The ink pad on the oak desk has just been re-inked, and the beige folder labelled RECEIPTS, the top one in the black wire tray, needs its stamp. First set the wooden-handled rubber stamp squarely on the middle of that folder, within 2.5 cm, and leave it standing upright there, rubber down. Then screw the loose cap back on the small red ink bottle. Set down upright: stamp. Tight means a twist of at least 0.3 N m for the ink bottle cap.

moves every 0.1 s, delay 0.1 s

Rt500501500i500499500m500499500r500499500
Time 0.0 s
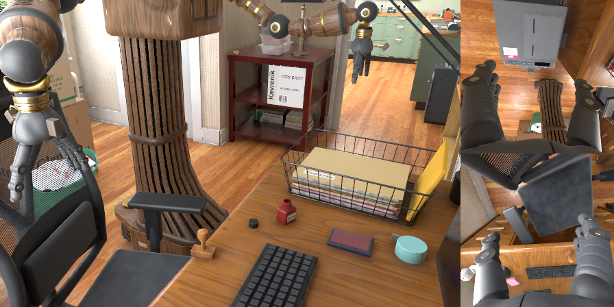C524 R401588419500600500546500589126t500425645i523574647m500574647r477574647e388503499 L620580612500600500454500411126t500576645i523426647m500426647r477426647e545538650

R503498499t500509500i500491500m500491500r500491500
R508496496499501499500t500512500i500488500m500488500r500488500
R517492492497502497500t500511499i500489499m500489499r500489499
R527487487496503496500t500508499i500490499m500490499r500490499
R536482484495504495500t500507500i500489500m500489500r500489500
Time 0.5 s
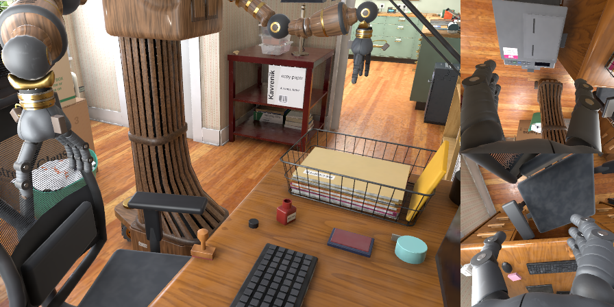C524 R406586416503600497548501588106t500437645i523561647m500561647r477561647e389504499 L620580612500600500454500411126t500576645i523426647m500426647r477426647e545538650

R542480482494504494500t500506500i500488500m500488500r500488500
R544479482494504494500t500507500i500488500m500488500r500488500
R545480484494505494500t500507500i500488500m500488500r500488500
R546482486494505493500t500508499i500488500m500488500r500488500
R548484487493505492500t500509499i500488500m500488500r500488500
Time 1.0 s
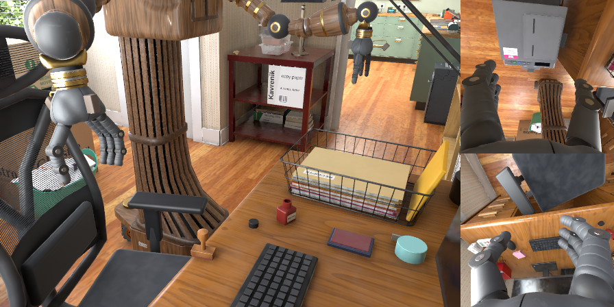C524 R430575406513598486555505583080t500445645i523543647m500543647r477543647e398510497 L620580612500600500454500411126t500576645i523426647m500426647r477426647e545538650

R549490490493505492500t500510500i500489500m500489500r500489500
R550498494493505492500t500511500i500495500m500495500r500495500
R550508498493505491500t500511500i500496500m500496500r500496500
R547518503493505490500t500511500
R541528509494505491500t500501500i500499500m500499500r500499500
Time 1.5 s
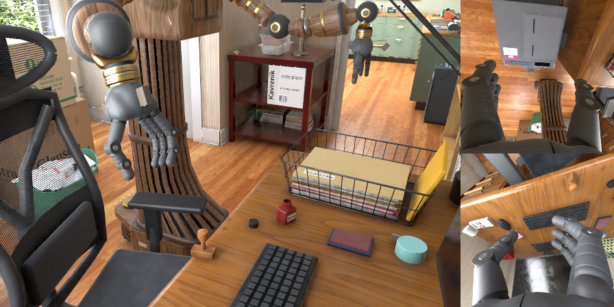C524 R458574402526592472564505576056t500459645i523532647m500532647r477532647e408517497 L620580612500600500454500411126t500576645i523426647m500426647r477426647e545538650

R534535514494505491500t500508499i500494499m500494499r500494499
R524539520496504493500t500504500i500499500m500499500r500499500
R513542526499504496500t500505500
R506542530501503498500t500506499i500499500m500499500r500499500
R503540531501503499500t500502500i500501500m500501500r500501500
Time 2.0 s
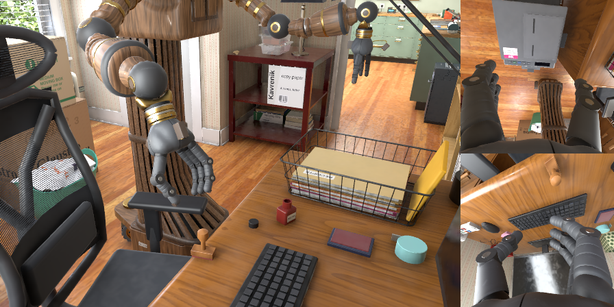C524 R473595413534587463571502570046t500466645i523530646m500530646r477530646e406530503 L620580612500600500454500411126t500576645i523426647m500426647r477426647e545538650

R500534528501502499500
R499525523501501499500
R499515514501501499500i500501500m500501500r500501500
R499506505
hold
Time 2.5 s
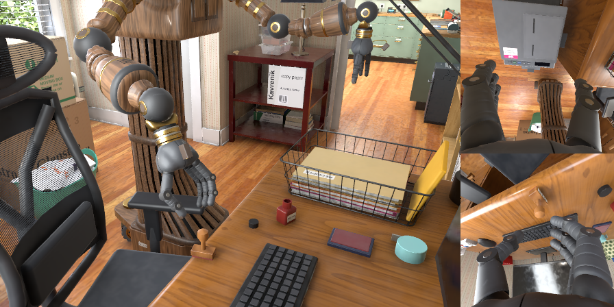C524 R473609424534587463574500568045t500467645i523530646m500530646r477530646e401537510 L620580612500600500454500411126t500576645i523426647m500426647r477426647e545538650

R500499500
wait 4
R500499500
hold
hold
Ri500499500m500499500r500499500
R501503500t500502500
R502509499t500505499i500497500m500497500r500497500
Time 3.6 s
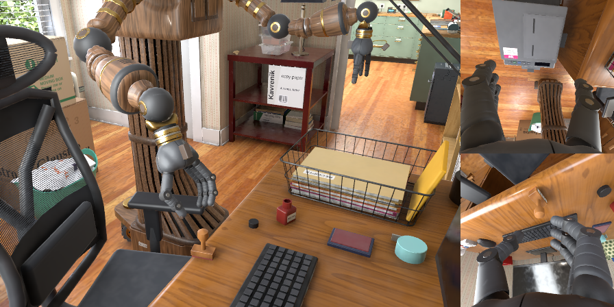C524 R473609424534587463573500568045t500467645i523530646m500530646r477530646e401537510 L620580612500600500454500411126t500576645i523426647m500426647r477426647e545538650

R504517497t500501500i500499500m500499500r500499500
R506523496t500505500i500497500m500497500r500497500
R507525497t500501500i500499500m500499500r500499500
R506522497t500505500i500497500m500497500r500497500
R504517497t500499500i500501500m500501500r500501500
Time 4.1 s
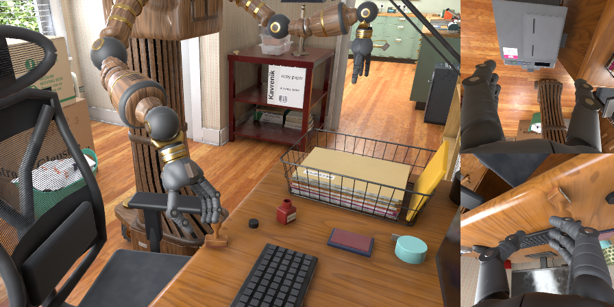C524 R476620423534587464573499568039t500471644i523528646m500528646r477528646e410543512 L620580612500600500454500411126t500576645i523426647m500426647r477426647e545538650

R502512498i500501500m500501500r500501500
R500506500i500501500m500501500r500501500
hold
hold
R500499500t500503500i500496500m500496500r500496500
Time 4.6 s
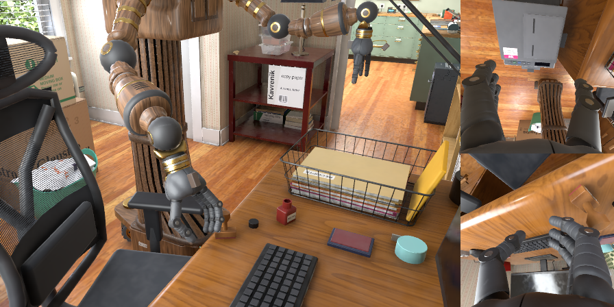C524 R477625422534587464573500568039t500471644i523528646m500528646r477528646e416545513 L620580612500600500454500411126t500576645i523426647m500426647r477426647e545538650

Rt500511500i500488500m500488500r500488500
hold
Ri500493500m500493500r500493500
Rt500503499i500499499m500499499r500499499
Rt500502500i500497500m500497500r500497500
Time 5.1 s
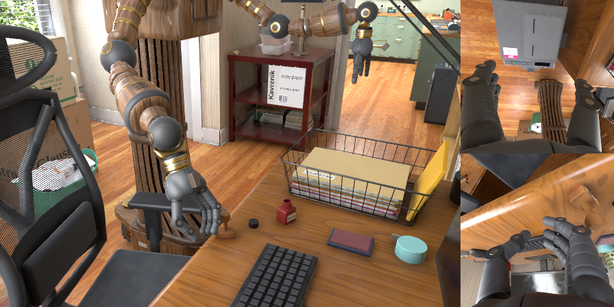C524 R477625422534587464573500568019t500481644i523517646m500517646r477517646e416545513 L620580612500600500454500411126t500576645i523426647m500426647r477426647e545538650

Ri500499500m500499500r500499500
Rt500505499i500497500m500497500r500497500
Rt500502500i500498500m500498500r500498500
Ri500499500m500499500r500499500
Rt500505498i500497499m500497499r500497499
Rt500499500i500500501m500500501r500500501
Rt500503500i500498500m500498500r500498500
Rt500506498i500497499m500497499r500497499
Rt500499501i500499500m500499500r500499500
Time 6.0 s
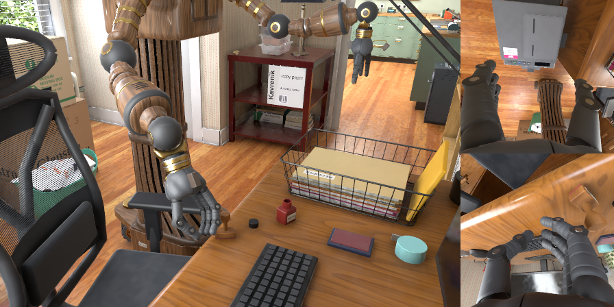C524 R477625422534587464573500568011t500485644i523514646m500514646r477514646e416545513 L620580612500600500454500411126t500576645i523426647m500426647r477426647e545538650

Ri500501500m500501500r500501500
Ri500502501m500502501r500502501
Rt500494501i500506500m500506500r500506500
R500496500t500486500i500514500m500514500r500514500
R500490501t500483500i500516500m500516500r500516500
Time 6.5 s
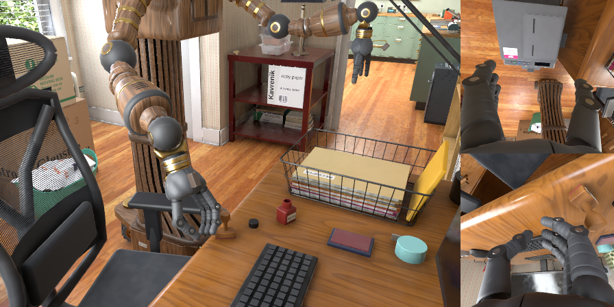C524 R477624422534587464573500568015t500483644i523516646m500516646r477516646e416545513 L620580612500600500454500411126t500576645i523426647m500426647r477426647e545538650

R501482504t500487500
R504477509i500507500m500507500r500507500
R510479520
R515483530
R517487534
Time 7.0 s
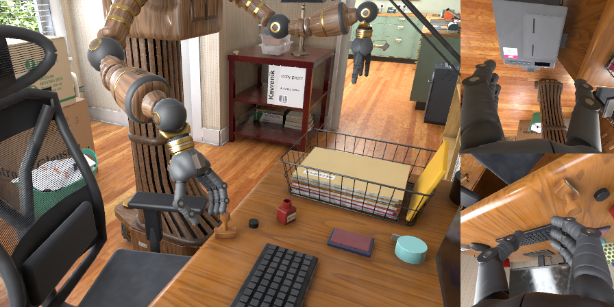C524 R480615428534587463574500568045t500468645i523531646m500531646r477531646e408543513 L620580612500600500454500411126t500576645i523426647m500426647r477426647e545538650

R516490532500500500500
R513494525
R509497517
R504500509
R501500502
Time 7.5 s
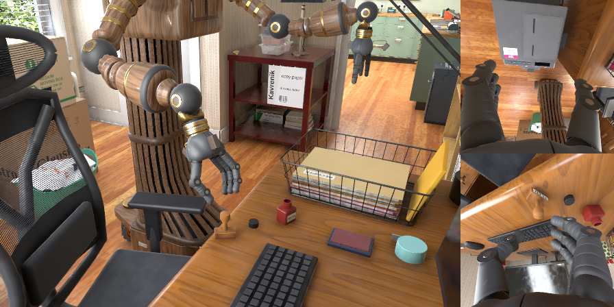C524 R487611442534587463574500568045t500468645i523531646m500531646r477531646e402545516 L620580612500600500454500411126t500576645i523426647m500426647r477426647e545538650

hold
hold
R500503499t500503500i500497500m500497500r500497500
R501508499i500499500m500499500r500499500
R502515498t500502500i500497500m500497500r500497500
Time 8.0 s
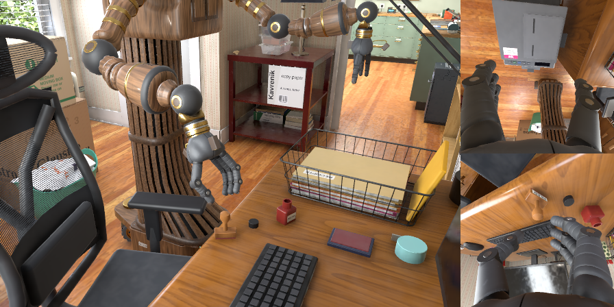C524 R487612442534587463574500568043t500469645i523530646m500530646r477530646e402545516 L620580612500600500454500411126t500576645i523426647m500426647r477426647e545538650

R503520496t500503500
R504521496t500500501i500500501m500500501r500500501
R503519497i500499500m500499500r500499500
R502515498
R501511499i500499500m500499500r500499500
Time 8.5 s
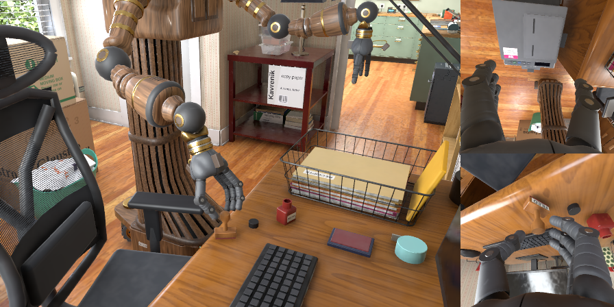C524 R489623440534587463573500568041t500470645i523528647m500528647r477528647e410551519 L620580612500600500454500411126t500576645i523426647m500426647r477426647e545538650

R501505499
Rt500501499
hold
Rt500505500i500495500m500495500r500495500
Rt500512500i500487500m500487500r500487500
Rt500512500
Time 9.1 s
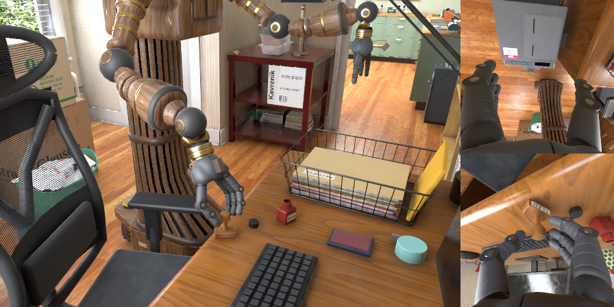C524 R490625440534587463574500568038t500471645i523527647m500527647r477527647e412552520 L620580612500600500454500411126t500576645i523426647m500426647r477426647e545538650

Rt500503499i500498499m500498499r500498499
Rt500506498i500498499m500497499r500498499
Rt500509497i500497499m500494498r500497499
Rt500510496i500495498m500493498r500495498
Rt500509497i500495499m500492498r500495499
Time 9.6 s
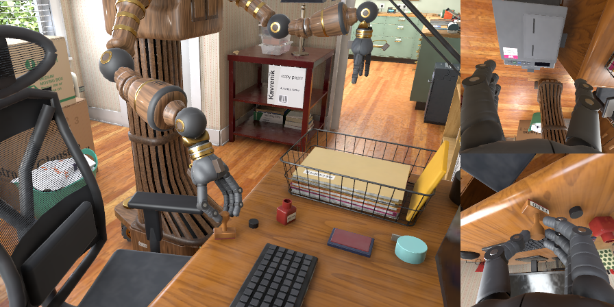C524 R490625440534587463574500568021t500481644i523517646m500520647r477517646e412552520 L620580612500600500454500411126t500576645i523426647m500426647r477426647e545538650

Rm500491497
hold
Rm500490497
Ri500499500r500499500
R500494500
R500487500
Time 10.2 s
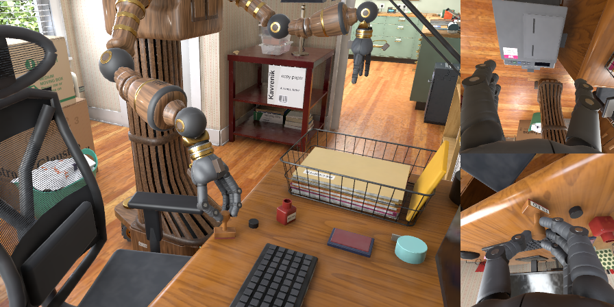C524 R490625440534587463574500568020t500483644i523512645m500520647r477512645e412552520 L620580612500600500454500411126t500576645i523426647m500426647r477426647e545538650

R499476500500497501500
R500465501501493501500
R504455502501491501500
R508452505501491502500
R517455510501490502500
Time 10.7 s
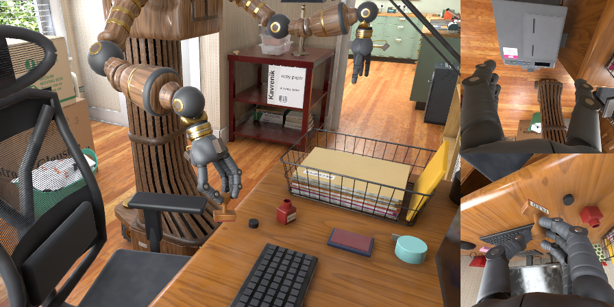C524 R490609440536587467567501574020t500483644i523512645m500520647r477512645e405545515 L620580612500600500454500411126t500576645i523426647m500426647r477426647e545538650

R525460515501490501500
R533470520501490501500
R538478522501490501500m500489497
R542487524501490501500
R543493525501490501500
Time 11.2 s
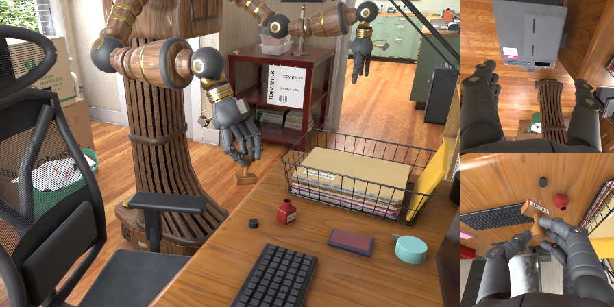C524 R505590449539589475552501585020t500483644i523512645m500520647r477512645e412544512 L620580612500600500454500411126t500576645i523426647m500426647r477426647e545538650

R543497526501490501500
R543497526501490500500
R543497526500490500500
R543497526500490500500
R542498526500490500500
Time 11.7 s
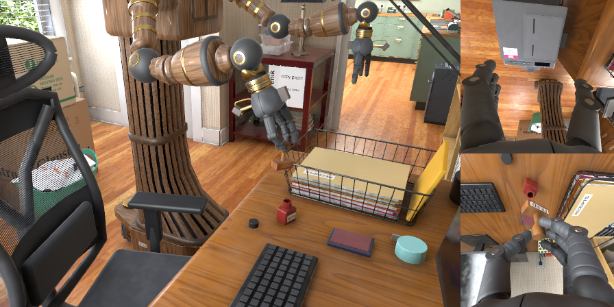C524 R530588463541590484535500594020t500483644i523512645m500520647r477512645e436552520 L620580612500600500454500411126t500576645i523426647m500426647r477426647e545538650

R542498526500490499500
R543497526500490499500
R543497526500490499500
R543497526500490499500
R542498526500490499500t500506499m500488496
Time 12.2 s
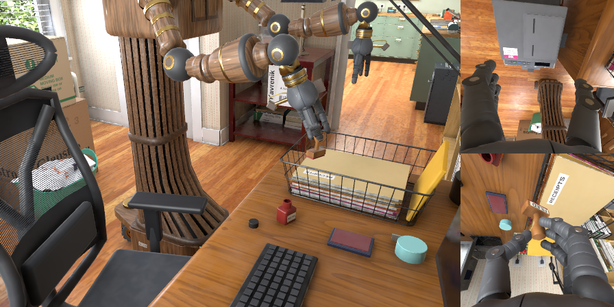C524 R554587478545589493516500599020t500483644i523512645m500520647r477512645e459552529 L620580612500600500454500411126t500576645i523426647m500426647r477426647e545538650

R542498526500490499500
R542499526500490498500
R541506525500490498500
R536517522500490498500t500508498i500499500r500499500
R523529513500491497500
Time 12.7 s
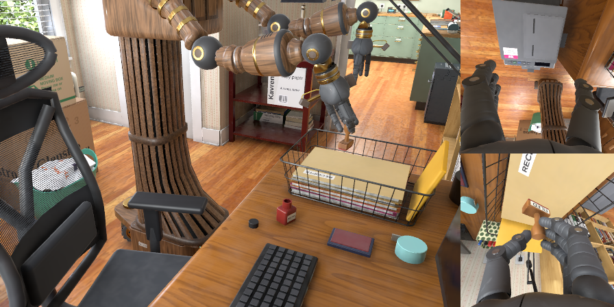C524 R578588492547588502496499600020t500482645i523512645m500520647r477512645e479544537 L620580612500600500454500411126t500576645i523426647m500426647r477426647e545538650

R509537505500492497500 L499499500
R501532500500494498500t500508497i500499500m500487496r500499500
R498521499499497499500
R498510499
R499503501500499500500
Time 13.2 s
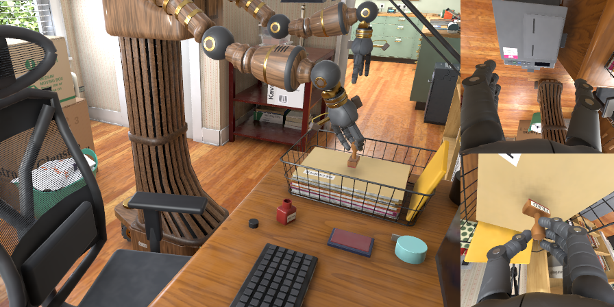C524 R584604496549587509482500598019t500483645i523511645m500520647r477511645e485538537 L620580612500600500454500411126t500576645i523426647m500426647r477426647e545538650

hold
hold
Rt500507498
hold
R500501500
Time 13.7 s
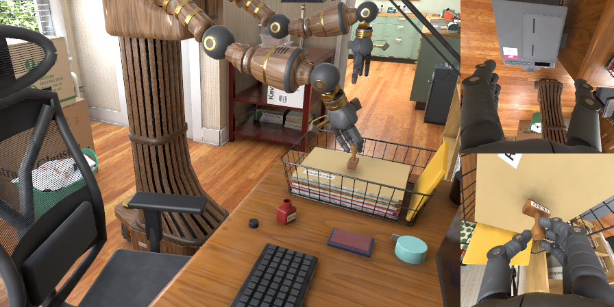C524 R584605496549587509482500598019t500483645i523510645m500520647r477510645e485538537 L620580612500600500454500411126t500576645i523426647m500426647r477426647e545538650

R501502502501501500500
R502504503502501501500
R502506502502500501500
R502505502501500501500t500506498m500488496
R500505501i500501500r500501500
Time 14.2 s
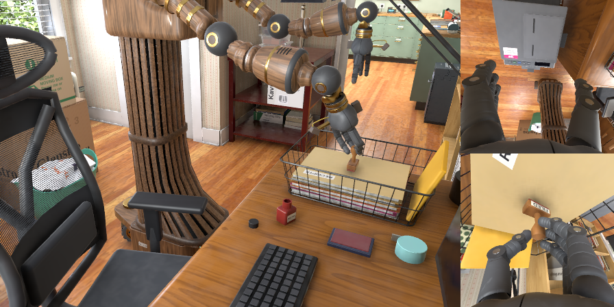C524 R585607497548587511482498598020t500483645i523510645m500520647r477510645e487535536 L620580612500600500454500411126t500576645i523426647m500426647r477426647e545538650

R500503500t500503499m500494498
R499501500t500501500i500499500m500499500r500499500
Rt500498500i500501500m500501500r500501500
Rt500497500i500503500m500502500r500503500
R500501500t500496500i500505500m500503500r500505500
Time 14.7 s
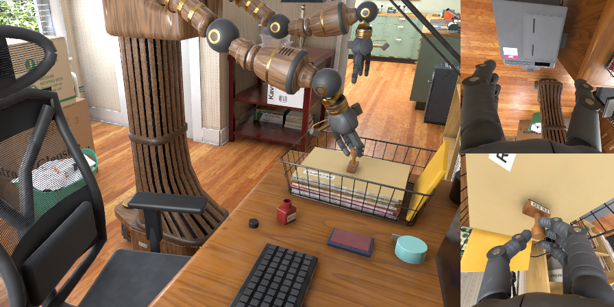C524 R585608497548587511482498598022t500482645i523511645m500522647r477511645e488533536 L620580612500600500454500411126t500576645i523426647m500426647r477426647e545538650

Rt500492500i500511501m500507500r500511501
Rt500490500i500513501m500509499r500513501
Ri500512501m500505499r500512501
Rm500501500
Rm500498500
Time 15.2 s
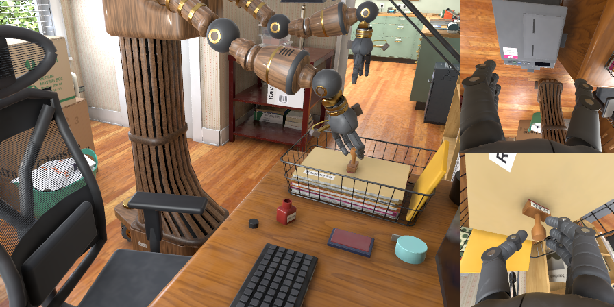C524 R585609497548587511483498598039t500472645i523524646m500530647r477524646e489533536 L620580612500600500454500411126t500576645i523426647m500426647r477426647e545538650

hold
hold
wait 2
R500494500
R499488500501501500500t500501500
R496483498504509503500t500505499i500499500m500498499r500499500
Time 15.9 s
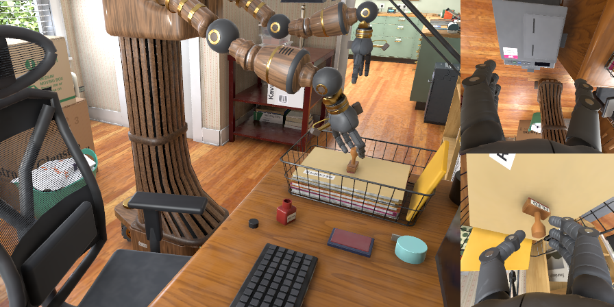C524 R585607497548587511483497598040t500470645i523527646m500528647r477527646e488533536 L620580612500600500454500411126t500576645i523426647m500426647r477426647e545538650

R492480495508517505500t500502500m500498500
R484485490510522506500t500504499i500498500m500497500r500498500
R476493485511525507500t500499500i500499500m500499500r500499500
R472499484511526508500t500499500
R472500483511526508500t500499500
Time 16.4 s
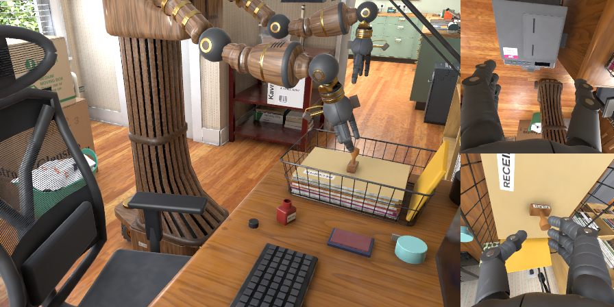C524 R577600492542590509521481596035t500473645i523526646m500526647r477526646e482540535 L620580612500600500454500411126t500576645i523426647m500426647r477426647e545538650

R473501483510526507500
R472501483509527507500
R472502484509527507500
R472502482509527507500
R473502482508528507500
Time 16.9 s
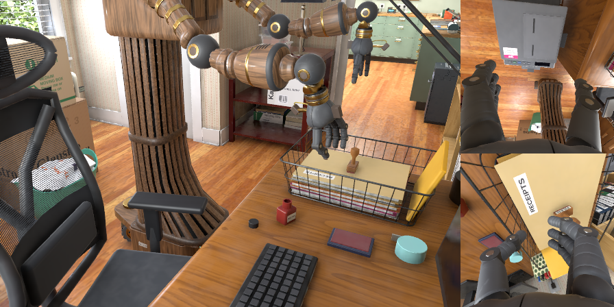C524 R561601482533594506568472568036t500472645i523526646m500526646r477526646e474544531 L620580612500600500454500411126t500576645i523426647m500426647r477426647e545538650

R473501483507528506500
R472501484507528506500
R472501484507528506500
R472501483506528506500
R473502483505528506500
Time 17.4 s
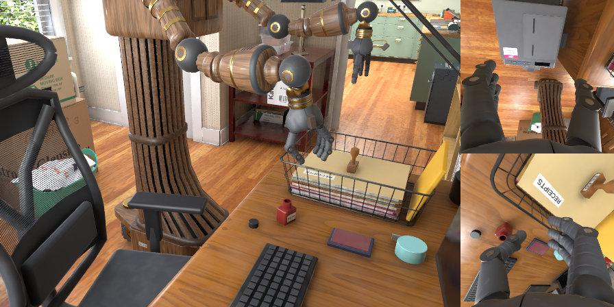C524 R545602473524597504595475518036t500472645i523526646m500526646r477526646e466546526 L620580612500600500454500411126t500576645i523426647m500426647r477426647e545538650

R473501483505528506500
R472502483504529506500
R472502483503529506500
R472501483503529505500
R473501483503529504500
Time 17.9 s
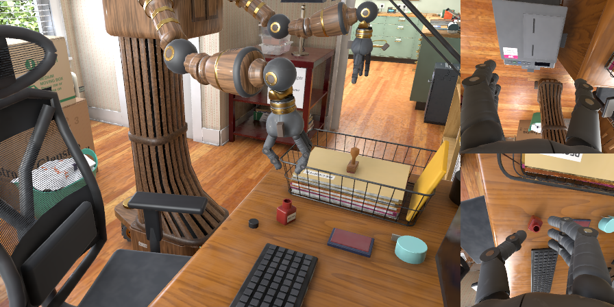C524 R530603463515599501592487463036t500472645i523526646m500526646r477526646e459546521 L620580612500600500454500411126t500576645i523426647m500426647r477426647e545538650

R473501483502529505500
R472502483501529505500
R473503484501528505500
R476506485501527504500
R481511488500526503500
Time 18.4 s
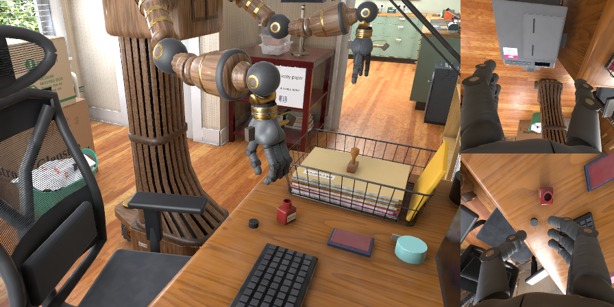C524 R514605453506600498559495420036t500472645i523526646m500526646r477526646e452545517 L620580612500600500454500411126t500576645i523426647m500426647r477426647e545538650

R489514494499520503500
R497513499499513502500
R501507500500507501500
hold
hold
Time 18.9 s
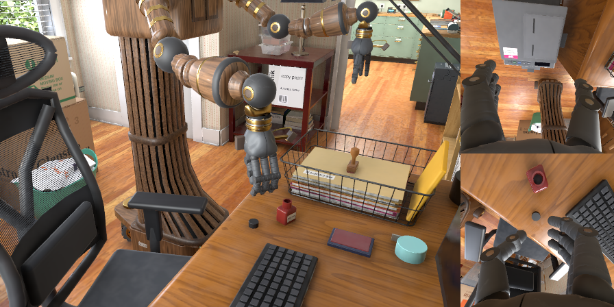C524 R511611451501600497535497406036t500472645i523526646m500526646r477526646e452544516 L620580612500600500454500411126t500576645i523426647m500426647r477426647e545538650

hold
hold
hold
R500504501e500505500 L500504501e500505500
R500512501e500513500 L500512500e500512500
R500519500e500519500 L500520500e500519500
